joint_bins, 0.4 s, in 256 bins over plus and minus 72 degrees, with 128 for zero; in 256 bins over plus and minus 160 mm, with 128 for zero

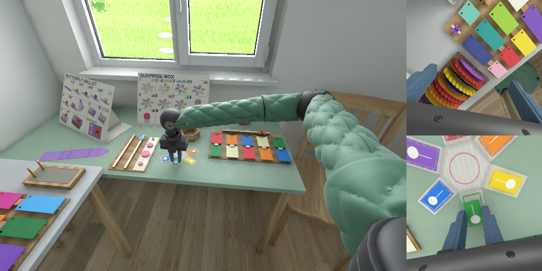R joints 81 46 -96 107 -100 80 -85, 736 -184 36, 0 0 -100, -54 -84 0, 23. L joints -60 79 88 125 102 -115 27, 434 612 378, 0 0 -100, 0 -100 0, 110. Torso joints 563. Head -25 37. Camera 137 -34 626, 72 -34 -60, -43 -90 0

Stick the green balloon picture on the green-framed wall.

126 128 127 127 126 126 128 40 128 128 128 128 128 128 128 255 128 128 128
